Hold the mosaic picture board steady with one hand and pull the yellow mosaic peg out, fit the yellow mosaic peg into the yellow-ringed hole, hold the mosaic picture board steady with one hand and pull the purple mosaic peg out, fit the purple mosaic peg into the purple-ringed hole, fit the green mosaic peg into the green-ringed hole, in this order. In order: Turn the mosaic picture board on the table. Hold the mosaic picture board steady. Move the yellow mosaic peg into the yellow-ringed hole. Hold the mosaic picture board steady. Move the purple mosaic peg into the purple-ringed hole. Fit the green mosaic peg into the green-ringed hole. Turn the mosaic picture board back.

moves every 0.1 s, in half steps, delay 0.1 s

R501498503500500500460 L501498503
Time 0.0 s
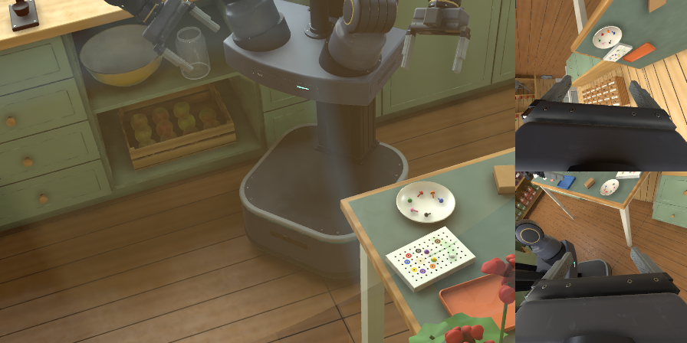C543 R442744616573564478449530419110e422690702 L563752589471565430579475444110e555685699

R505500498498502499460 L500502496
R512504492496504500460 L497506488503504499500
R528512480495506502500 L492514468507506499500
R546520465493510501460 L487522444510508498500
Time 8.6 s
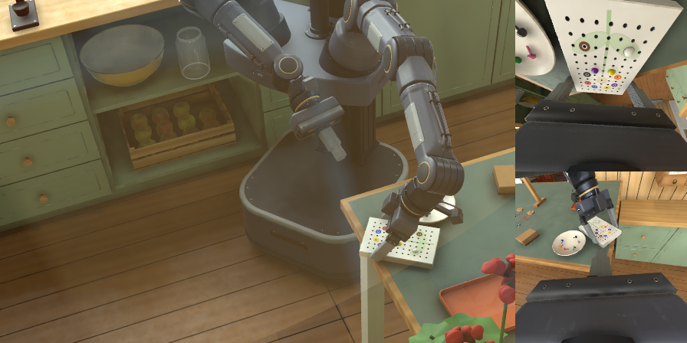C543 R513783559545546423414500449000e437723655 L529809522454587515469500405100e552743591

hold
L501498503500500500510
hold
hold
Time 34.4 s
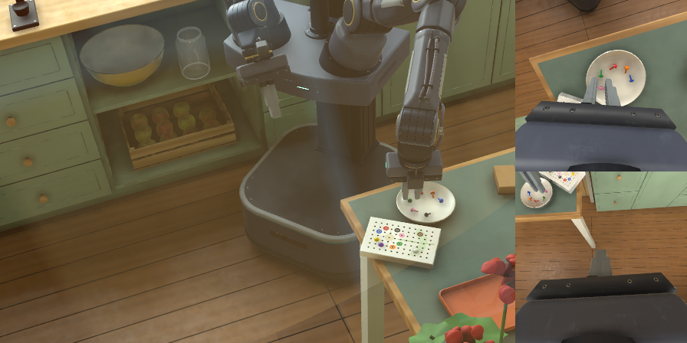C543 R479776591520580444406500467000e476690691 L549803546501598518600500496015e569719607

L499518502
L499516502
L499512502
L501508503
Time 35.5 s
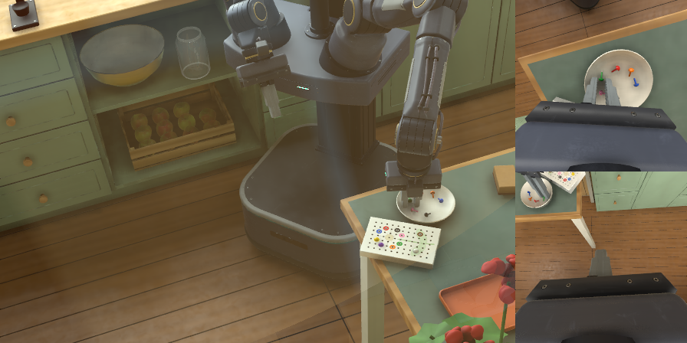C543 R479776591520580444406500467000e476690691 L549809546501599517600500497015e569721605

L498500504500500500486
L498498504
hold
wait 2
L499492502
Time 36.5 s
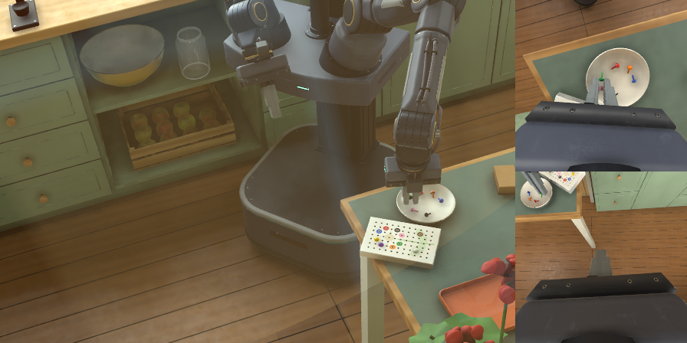C543 R479776590520580444406500467000e476690691 L548805545503599513600497499009e569719607

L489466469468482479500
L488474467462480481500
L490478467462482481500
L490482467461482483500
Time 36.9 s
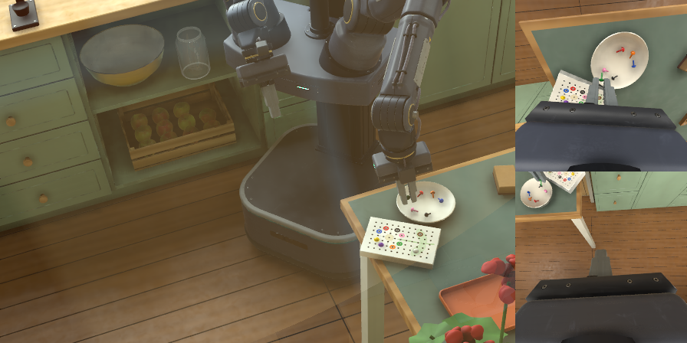C543 R479776591520580444406500467000e476690691 L546798538517598491598485515009e564711610

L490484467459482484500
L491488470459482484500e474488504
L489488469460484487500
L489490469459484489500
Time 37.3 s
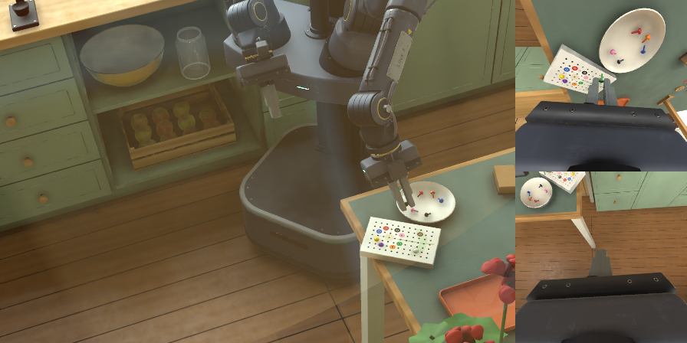C543 R479776591520580444406500467000e476690691 L544796530531589466592480533009e558707612

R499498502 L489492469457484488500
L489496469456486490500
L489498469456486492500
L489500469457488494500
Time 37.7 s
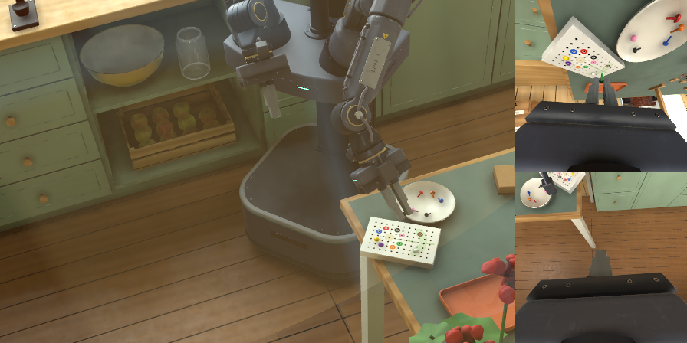C543 R479776590520580444406500467000e476690691 L542795523543572445587486548009e550706611

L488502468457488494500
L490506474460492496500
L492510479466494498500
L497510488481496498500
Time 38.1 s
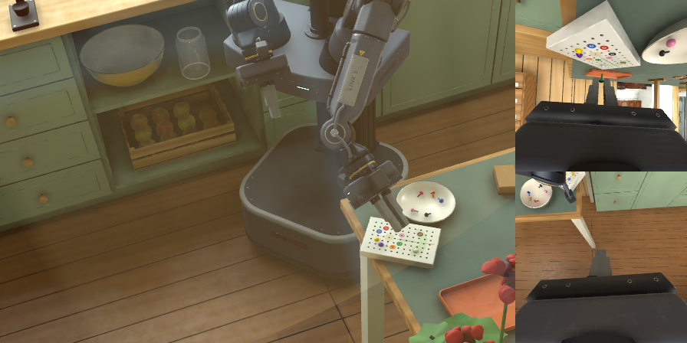C543 R479776590520580444406500467000e476690691 L540796516549551429582498556009e541711606

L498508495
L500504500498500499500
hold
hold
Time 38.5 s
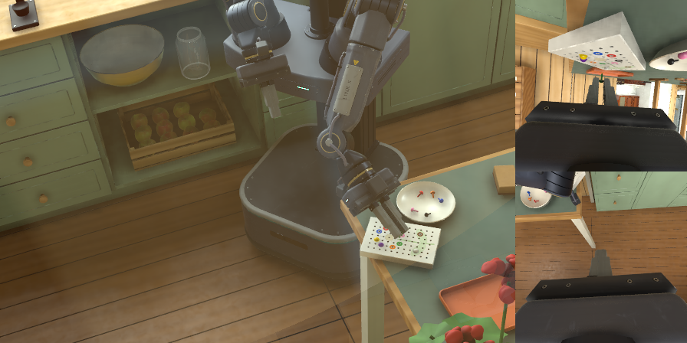C543 R479776590520580444406500467000e476690691 L539798515551546427582501558009e538714604

L498498504
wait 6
L499500502
L500506500
L500508500
L500508500
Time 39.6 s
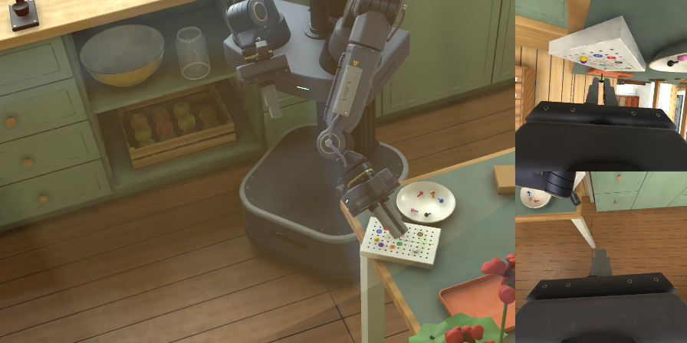C543 R479776590520580444406500467000e476690691 L539799515551546427582501558009e538715603

L499506502
L501506503
L501506503
L499504502
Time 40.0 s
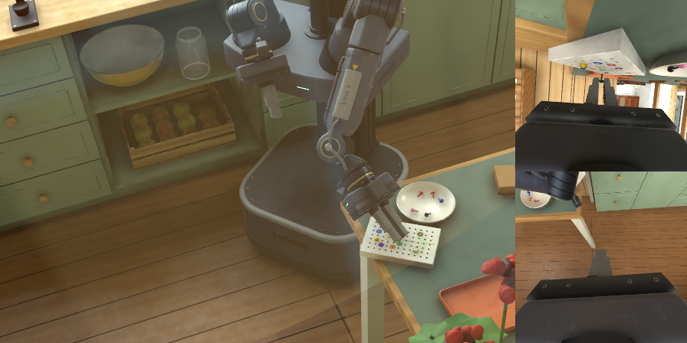C543 R479776590520580444406500467000e476690691 L539801515551546427582501558009e537716603

L499504502
L499504502
L499506502
L499506502
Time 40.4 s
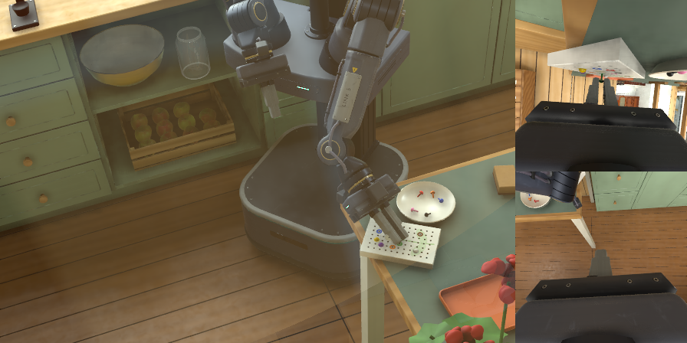C543 R479776590520580444406500467000e476690691 L539803514551546427582501558009e537717602

L498506504
hold
hold
hold
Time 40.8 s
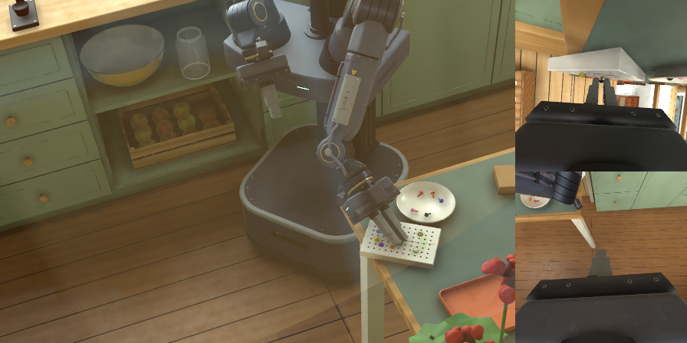C543 R479776590520580444406500467000e476690691 L539804514551546427582501558009e537718601

L499500502499500502510
L499498502499500502506
hold
hold
hold
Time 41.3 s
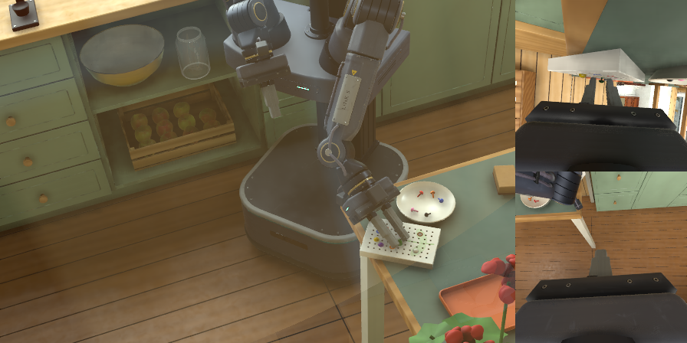C543 R479776590520580444406500467000e476690691 L539804514550547427582502557019e537718601

hold
L500494504
L499486506
L498482506
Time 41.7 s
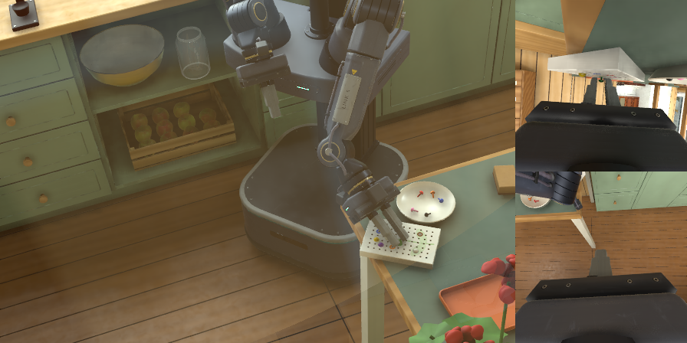C543 R479776590520580444406500467000e476690691 L539804515550547427582502558015e537717601

L500484504
L504490506
L508494508
L509498508
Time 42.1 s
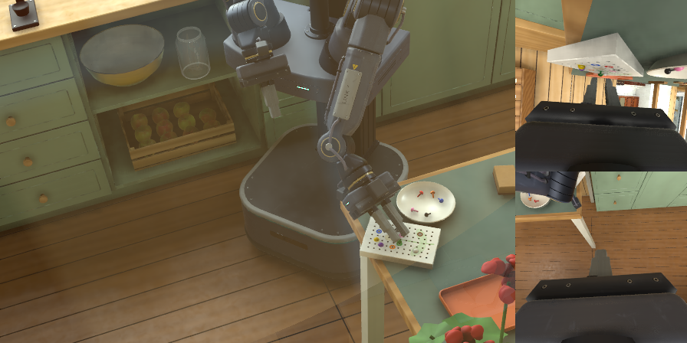C543 R479776590520580444406500467000e476690691 L540801516550547427582502557015e538715603

hold
L503500503
L501502503
L500504504
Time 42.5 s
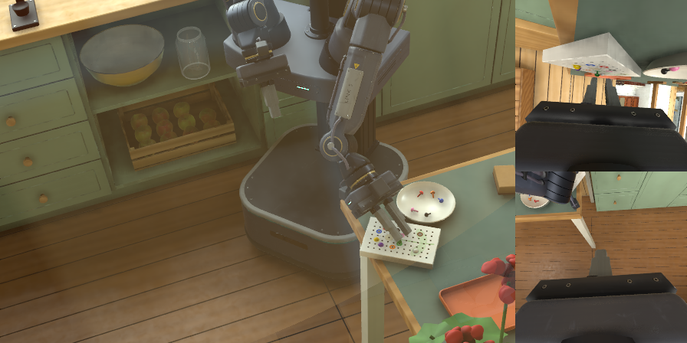C543 R479776590520580444406500467000e476690691 L541802516550547427582502557015e538715603

L500506504
L501508503
L499508502
L499506502
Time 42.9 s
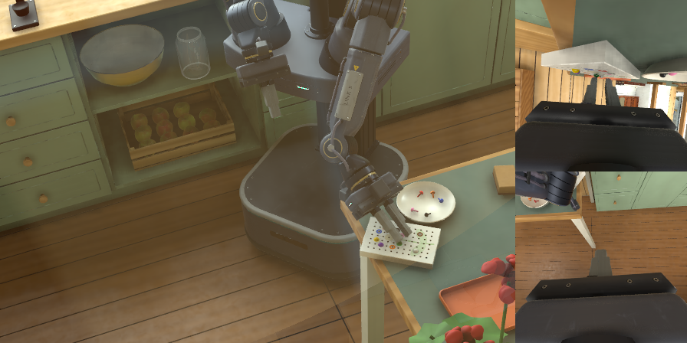C543 R479776590520580444406500467000e476690691 L541803516550546427582502558015e538716603

hold
hold
hold
L498492504503500499540e508498501
L498484504504500502540
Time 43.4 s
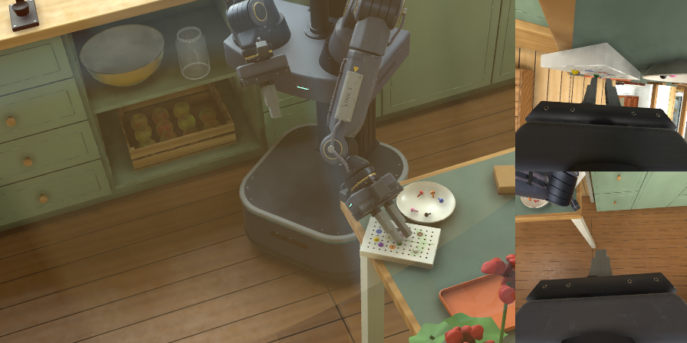C543 R479776590520580444406500467000e476690691 L541803516551546427582502558015e538716602

L497474503506500516540
L493472506513500530540
L492474509518498538540
L490480509519496541540
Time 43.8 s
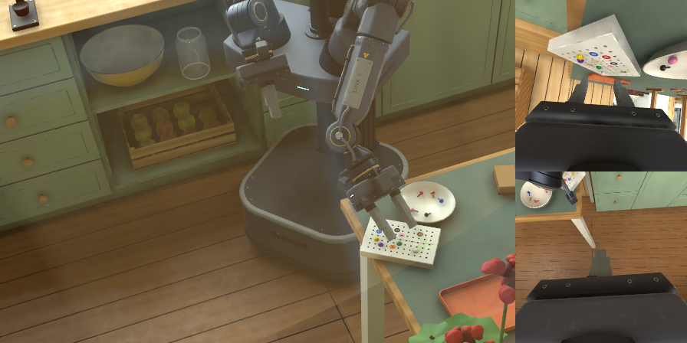C543 R479776590520580444406500467000e476690691 L540799517545555430581507558048e543712606

L486486507521496542540
L485490509522494540540
L487490510524494541528
L486494512525494539500
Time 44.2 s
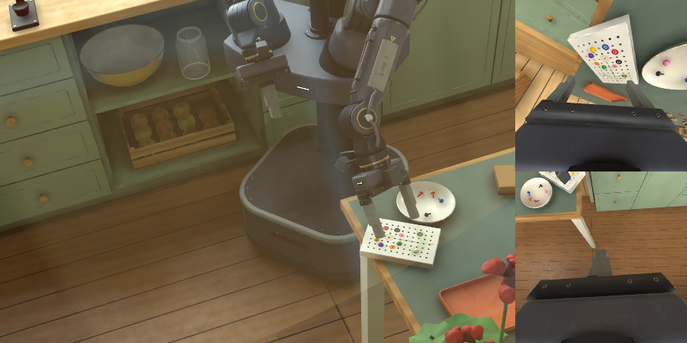C543 R479776590520580444406500467000e476690691 L537796518525578443573524564104e552707610

L487496510527492538500
L485496509528490536500
L485498509528490536500
L487500510528490536500
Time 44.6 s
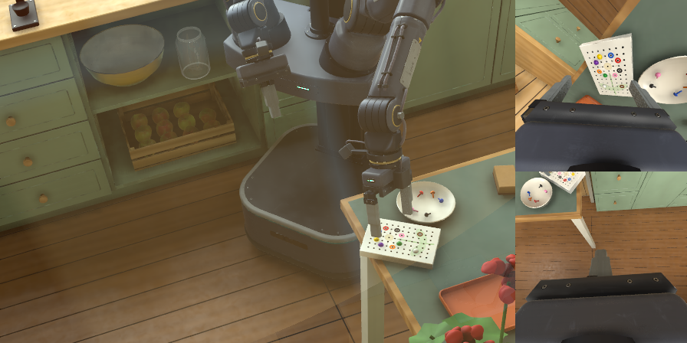C543 R479776590520580444406500467000e476690691 L535796520506591459563529573110e561711610

L489500510531490535500
L487502510532490531500
L488504508533490530500
L488504508535488530500
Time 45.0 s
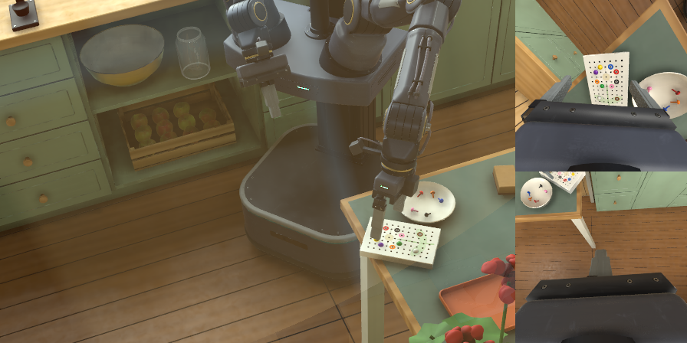C543 R479776590520580444406500467000e476690691 L532796521482597482548524584110e566719605

L491506507536488529500
L491508507536490527500
L491508505534492523500
L491508505529492519500
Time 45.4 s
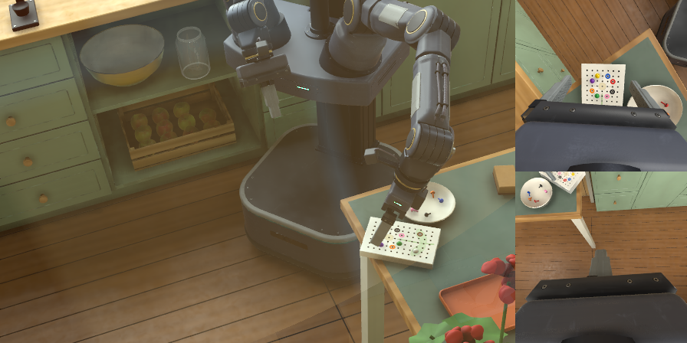C543 R479776590520580444406500467000e476690691 L530798522462592506537510592110e565733597

L496508505520494513500
L498508506510498507500
L498506504
hold
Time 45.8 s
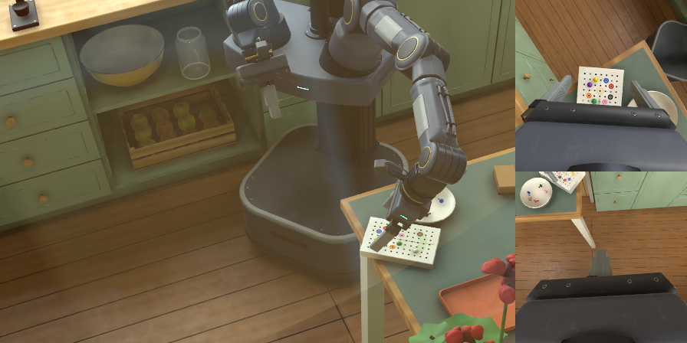C543 R479776590520580444406500467000e476690691 L529800522454587516533501594110e559745592

hold
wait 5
L500506504502498501500
L500514504
L501522503
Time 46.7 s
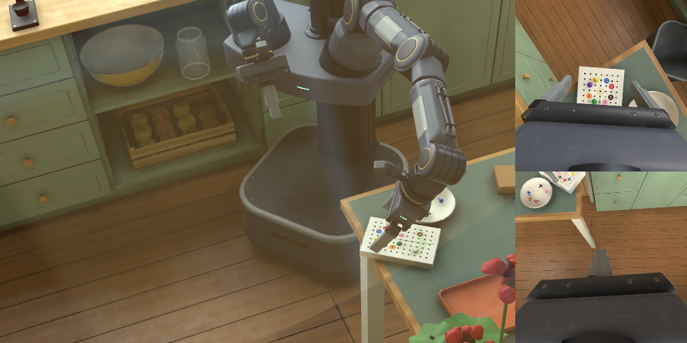C543 R479776590520580444406500467000e476690691 L529801522454587516533500594110e559746591

L501526503
L500526504
L498520504
L499510502
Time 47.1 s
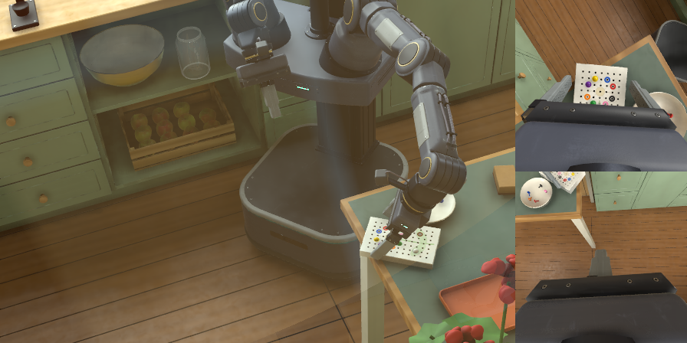C543 R479776590520580444406500467000e476690691 L529807522454587516533500595110e560749591

L498504504
hold
hold
hold
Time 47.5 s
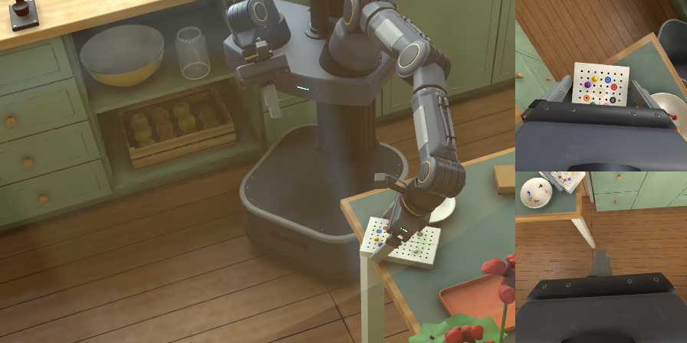C543 R479776590520580444406500467000e476690691 L529809522454587516533500595110e560749591

L499498502500500500482
hold
hold
hold
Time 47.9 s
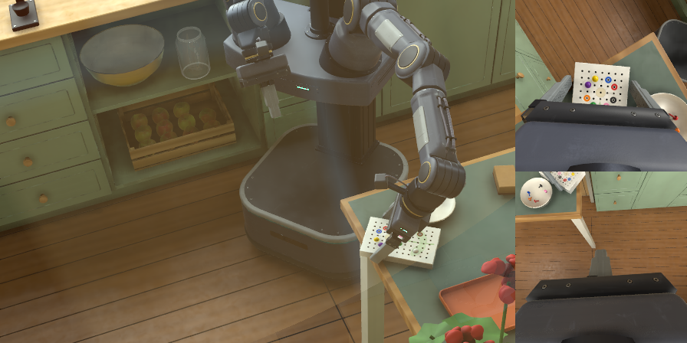C543 R479776590520580444406500467000e476690691 L529809522454587516533500595110e559750591

hold
hold
hold
L500496504500500500490
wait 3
L501496498498496499500
L502494494498490499500
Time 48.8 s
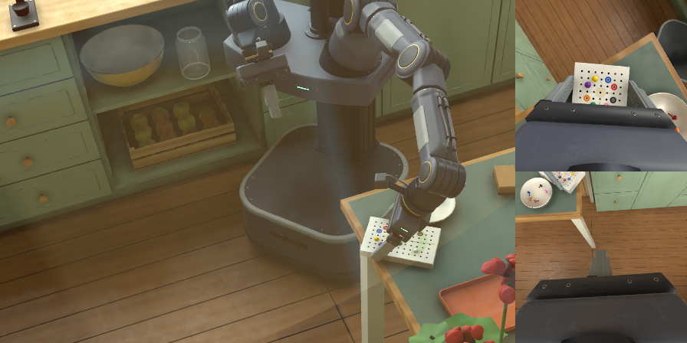C543 R479776590520580444406500467000e476690691 L529809522453587516532500595100e560750591

L507494490501484498500
L508496486500482500500
L510496482500478500500
L513496480500474500500
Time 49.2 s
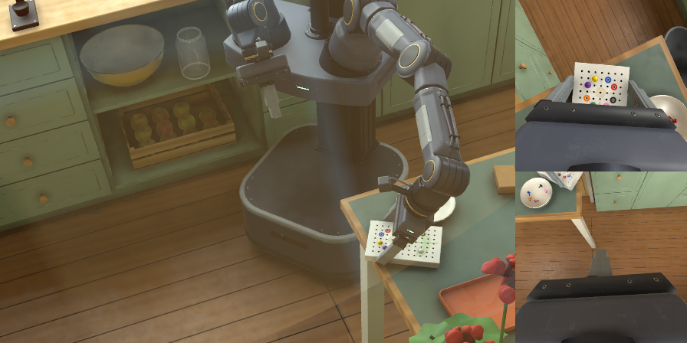C543 R479776590520580444406500467000e476690691 L531808519452587511521499598100e560750591

L515496476500470500500
L517498475498468499500
L518498473498466499500
L518498473500466500500
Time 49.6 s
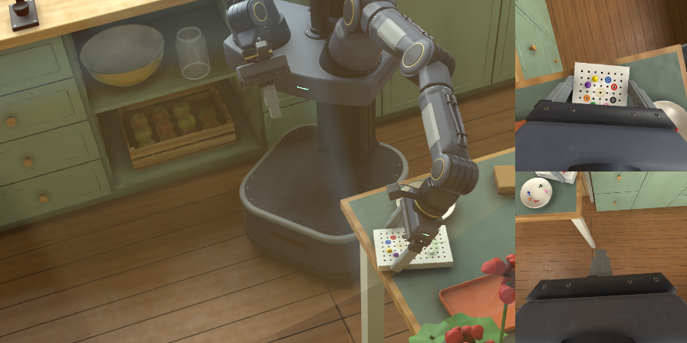C543 R479776590520580444406500467000e476690691 L534808514451587501501499600100e562749592

L518496473500468500500
L520496474498470499500
L521496476498470499500
L518498479500472500500
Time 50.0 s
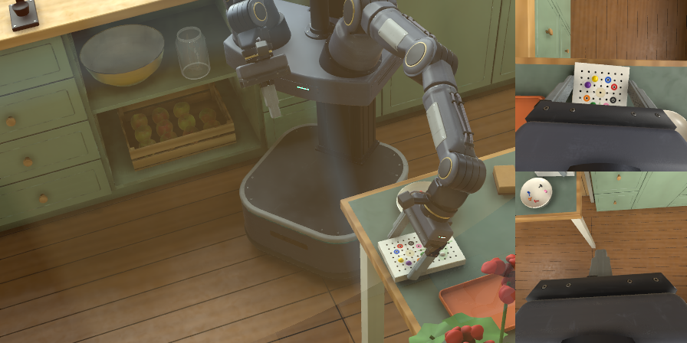C543 R479776590520580444406500467000e476690691 L539808507453587488474500597100e564749592

L517498481500476500500
L513498484500480500500
L509498489498484499500
L507502494498488499500
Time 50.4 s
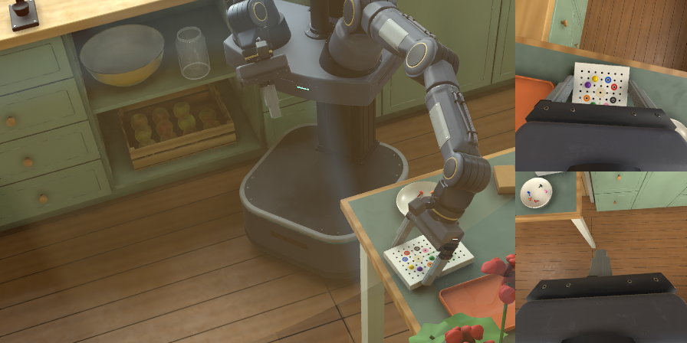C543 R479776590520580444406500467000e476690691 L542808502456587480458499591100e564749592

L505500498500494500500
hold
hold
L498498506501500498500
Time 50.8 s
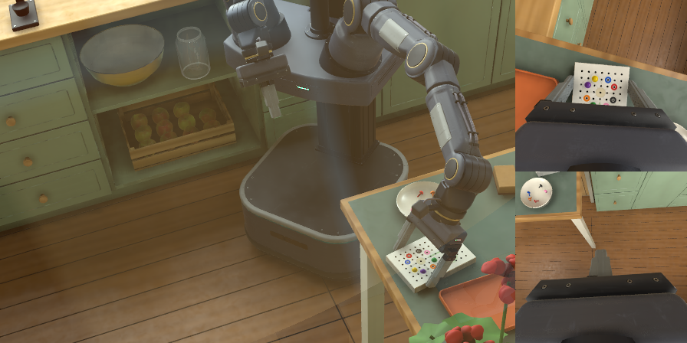C543 R479776590520580444406500467000e476690691 L543809501456587478454500589100e565749592

hold
L498498504
hold
hold
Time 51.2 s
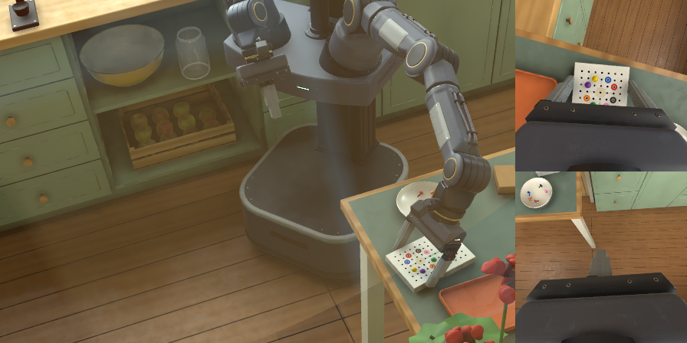C543 R479776590520580444406500467000e476690691 L543809501457588478454500589100e564749592

hold
hold
L500498504500500500510
hold
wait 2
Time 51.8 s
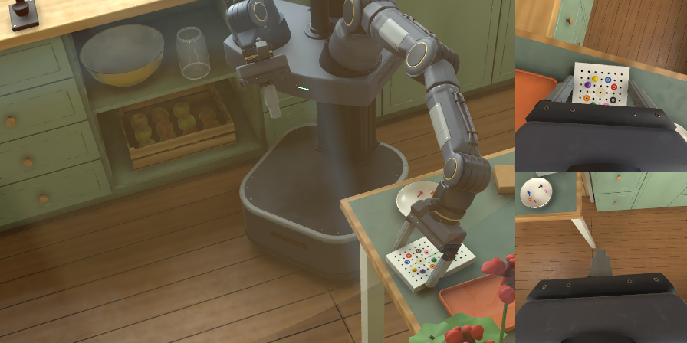C543 R479776590520580444406500467000e476690691 L543809501457587478454500589100e565749592

L498498504
hold
L498492504
L498480504
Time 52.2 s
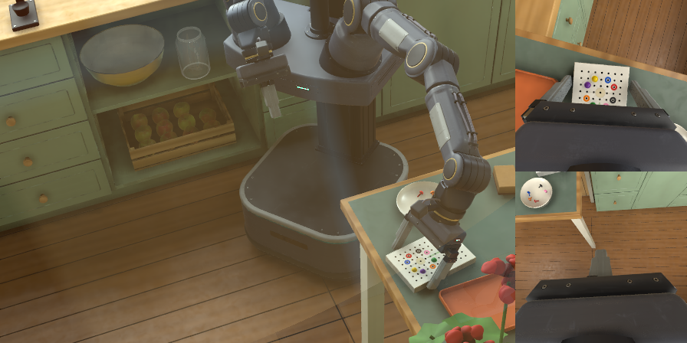C543 R479776590520580444406500467000e476690691 L543809501457588478454499589110e564749592

L500466504
L499454506
L499446517500496500500
L498440534500490500500e543426536
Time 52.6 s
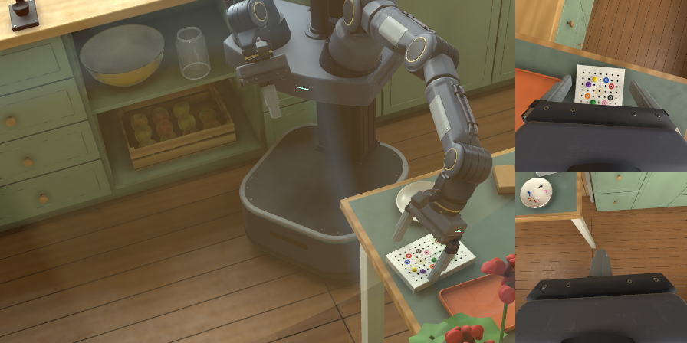C543 R479776590520580444406500467000e476690691 L543802502457588478454499589110e564746593

L502440546500484500500
L501438557501478498500
L498440569501470498500
L498440580500464500500
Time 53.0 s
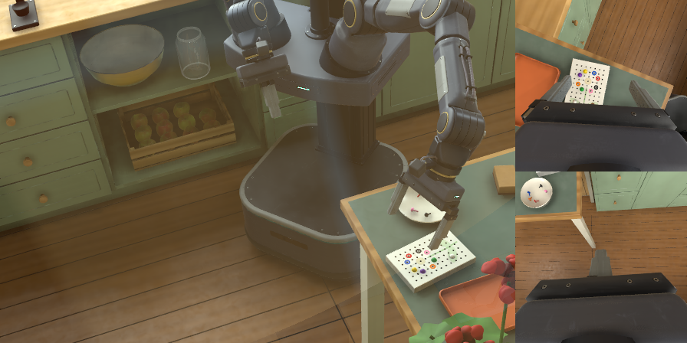C543 R479776590520580444406500467000e476690691 L543789512461588472442500581110e573727603

L500448581500464500500
L501458572502468501500
L501472553501478503500
L500484530500488500500
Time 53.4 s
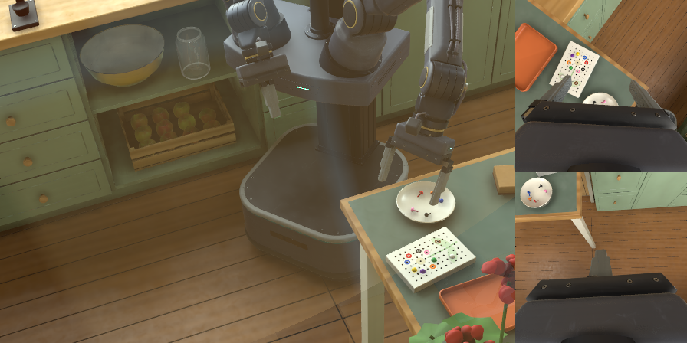C543 R479776591520580444406500467000e476690691 L543779528469588463423500564110e575705622

L500492515500494500500
L497494507500496500500
hold
hold
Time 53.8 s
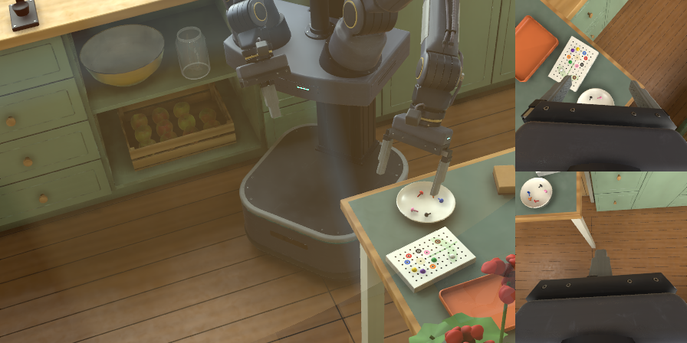C543 R479776590520580444406500467000e476690691 L543777530471588461420500560110e574701626

L501498503
hold
R499498502500500500540
R499498502500500500540
R499498502500500500540
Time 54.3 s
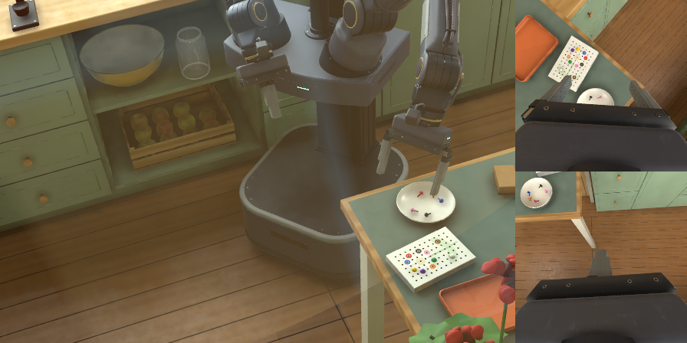C543 R479776590520581444406500467000e476690691 L543777530471588462420500560110e574701626

R500498504500500500540
R500500504499500502540
R499498502499500502540
R499498502500500500540
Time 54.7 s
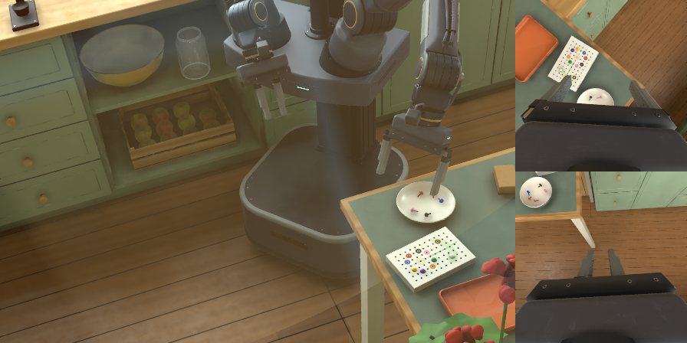C543 R479776591519581444406499467034e476690691 L543777530471588462420500560110e574701626

R499498502498500499540
R498500504498500499540
R498500504500500500540
R499498502
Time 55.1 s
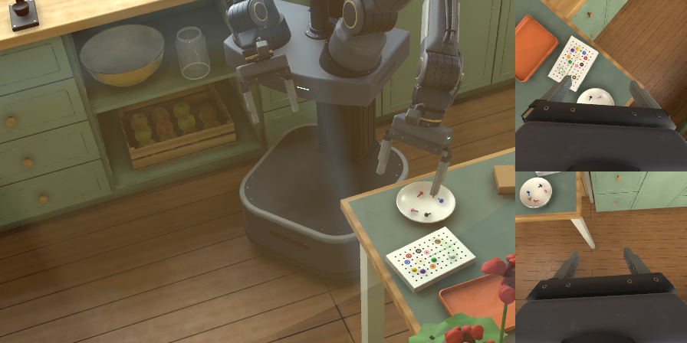C543 R479776591519580444406499467091e476690691 L543777530471588462420500560110e574701626

hold
hold
hold
hold
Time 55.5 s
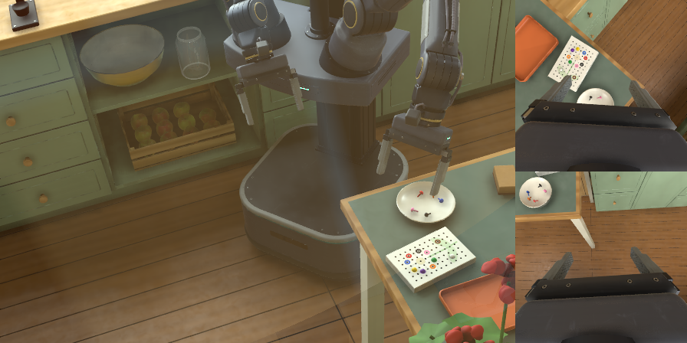C543 R479776590519580444406499467110e476690691 L543777530471588462420500560110e574701626

hold
hold
hold
hold
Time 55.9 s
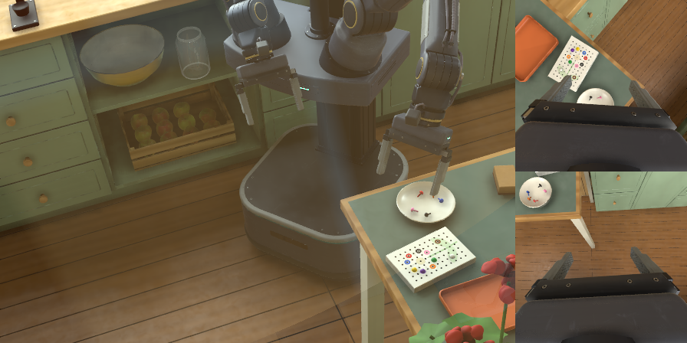C543 R479776590519580444406499467110e476690691 L543777530471588462420500560110e574701626

hold
hold
hold
hold
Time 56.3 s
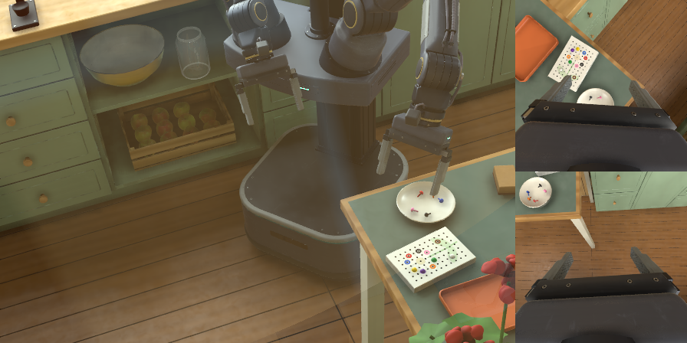C543 R479776590519580444406499467110e476690691 L543777530471588462420500560110e574701626

done
